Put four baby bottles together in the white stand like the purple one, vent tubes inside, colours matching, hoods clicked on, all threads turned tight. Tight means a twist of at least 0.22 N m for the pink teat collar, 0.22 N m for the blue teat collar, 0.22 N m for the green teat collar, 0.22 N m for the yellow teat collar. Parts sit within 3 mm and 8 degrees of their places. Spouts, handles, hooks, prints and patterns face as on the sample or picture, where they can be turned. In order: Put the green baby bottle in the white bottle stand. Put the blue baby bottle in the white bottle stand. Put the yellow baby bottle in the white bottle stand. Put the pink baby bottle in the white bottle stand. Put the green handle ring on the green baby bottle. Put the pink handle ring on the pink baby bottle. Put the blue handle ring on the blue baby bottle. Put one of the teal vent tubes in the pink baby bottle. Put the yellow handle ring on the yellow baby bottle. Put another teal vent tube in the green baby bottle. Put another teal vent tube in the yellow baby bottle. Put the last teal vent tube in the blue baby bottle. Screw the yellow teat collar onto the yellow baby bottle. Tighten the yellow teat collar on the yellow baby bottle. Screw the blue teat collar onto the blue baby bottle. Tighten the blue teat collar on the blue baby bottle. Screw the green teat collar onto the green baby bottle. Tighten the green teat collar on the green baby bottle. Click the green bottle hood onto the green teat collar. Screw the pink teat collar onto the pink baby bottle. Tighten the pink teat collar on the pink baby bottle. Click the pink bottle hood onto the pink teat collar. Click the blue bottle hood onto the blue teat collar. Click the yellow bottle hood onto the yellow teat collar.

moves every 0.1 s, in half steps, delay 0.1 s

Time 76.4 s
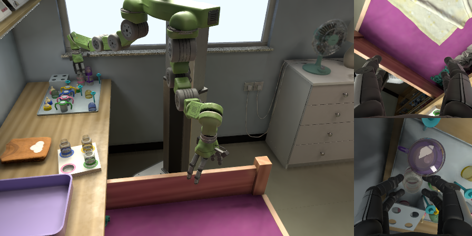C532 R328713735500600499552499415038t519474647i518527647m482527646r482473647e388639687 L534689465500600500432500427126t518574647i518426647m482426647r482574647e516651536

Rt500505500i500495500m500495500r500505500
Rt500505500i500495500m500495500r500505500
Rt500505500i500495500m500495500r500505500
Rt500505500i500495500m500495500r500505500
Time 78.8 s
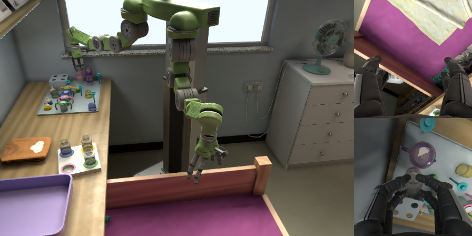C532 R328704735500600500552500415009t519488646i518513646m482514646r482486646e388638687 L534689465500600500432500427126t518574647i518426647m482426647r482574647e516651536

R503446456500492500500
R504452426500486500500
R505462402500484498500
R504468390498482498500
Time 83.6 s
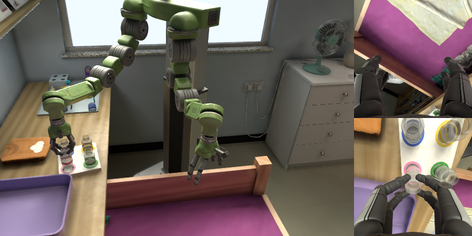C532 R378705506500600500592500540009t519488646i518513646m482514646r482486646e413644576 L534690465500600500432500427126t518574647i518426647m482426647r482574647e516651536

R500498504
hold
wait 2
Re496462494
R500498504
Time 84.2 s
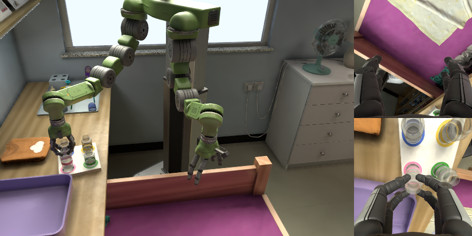C532 R378705506500600499592500540009t519488646i518513646m482514646r482486646e413644576 L534690465500600500432500427126t518574647i518426647m482426647r482574647e516651536

R500498506
Re496466498
R500498506
Re496462496
Re496462496
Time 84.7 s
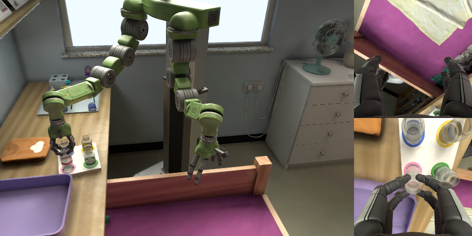C532 R378705507500600499592501540009t519488646i518513646m482514646r482486646e413645576 L534690465500600500432500427126t518574647i518426647m482426647r482574647e516651536

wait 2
R500504502
R500510500
R500516500
R502518502
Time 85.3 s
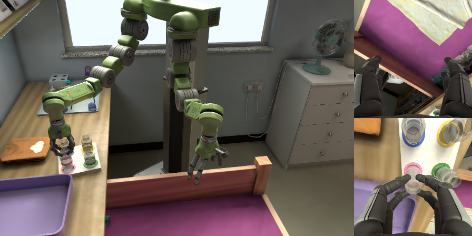C532 R378707507500600500592500540009t519488646i518513646m482514646r482486646e413645576 L534690465500600500432500427126t518574647i518426647m482426647r482574647e516651536

R502522504500500500500
R502522504
R500516504
R500512504
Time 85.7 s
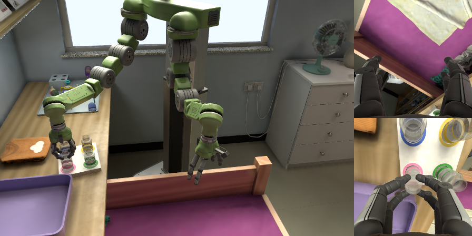C532 R378711507500600500592500540009t519488646i518513646m482514646r482486646e413645576 L534690465500600500432500427126t518574647i518426647m482426647r482574647e516651536

hold
R500500502
hold
hold
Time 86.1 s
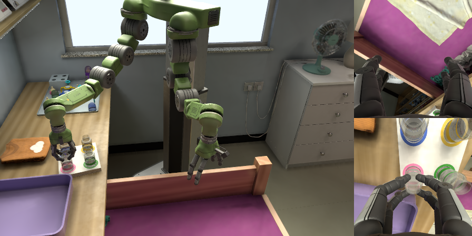C532 R378713506500600500592500540009t519488646i518513646m482514646r482486646e413645576 L534690465500600500432500427126t518574647i518426647m482426647r482574647e516651536

R502500504t499507497i500489496m500488496r500512495
Rt500502499i500496499m500496499r500504499
Rt500499500i500501500m500501500r500499500
R502498504t500499500i500501500m500501500r500499500
R502490504t500499500i500502500m500502500r500498500
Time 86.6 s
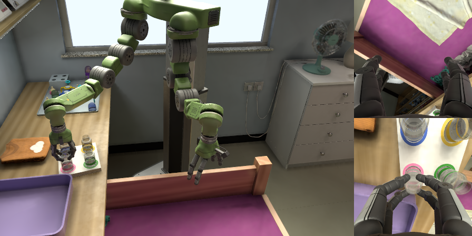C532 R378713506500600500592500540012t519487646i518514646m482515646r482485647e413645576 L534690465500600500432500427126t518574647i518426647m482426647r482574647e516651536

R500480504t500498500i500502500m500502500r500498500
R500460504t500493500i500505500m500506500r500494500
R497442510500498500500t499486500i500513500m500513500r500489500
R492434531500492500500t499483500i500517500m500517500r500485500
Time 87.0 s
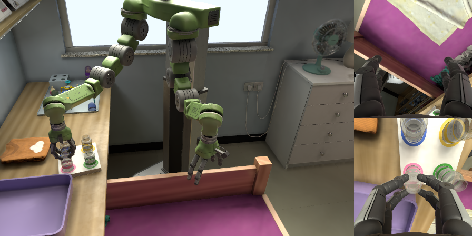C532 R378711507500600500592500540016t519485646i518517647m482517646r482483647e413645576 L534690465500600500432500427126t518574647i518426647m482426647r482574647e516651536

R482440557500484500500t500482500i500519500m500519500r500482500
R472464584502478500500t500484500i500517500m500517500r500483500
R464486604502472500500i500511500m500510500
R461498611502470498500
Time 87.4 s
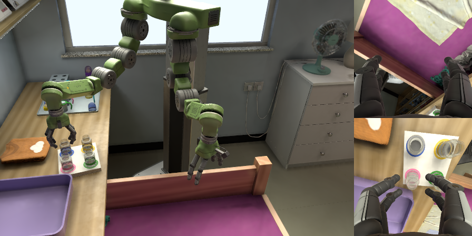C532 R374698517499600499587501549058t519463647i518537647m482538647r482464647e413649583 L534690465500600500432500427126t518574647i518426647m482426647r482574647e516651536

R459500611502468498500
R459504611502468500500
R461510611502470500500
R461514611502470500500
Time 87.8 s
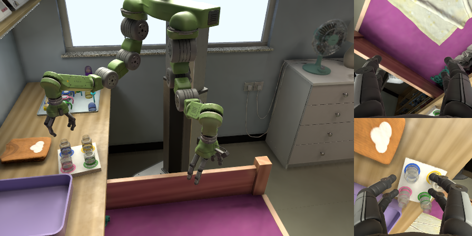C532 R365698540499600499574501567069t518458647i518542647m482542647r482458647e412656598 L534690465500600500432500427126t518574647i518426647m482426647r482574647e516651536

R461514611502468500500
R459516613502468500500
R459516611502470500500
R462516609502470500500
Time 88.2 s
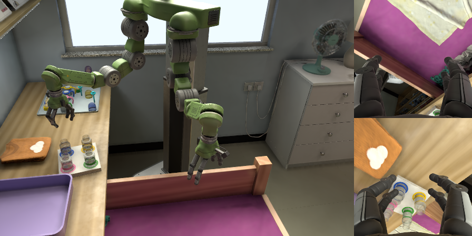C532 R357701563499600499557501582069t518458647i518542647m482542647r482458647e413660612 L534690465500600500432500427126t518574647i518426647m482426647r482574647e516651536

R464516608502470500500
R462516607502470500500
R462514609502470500500
R462514609502470500500
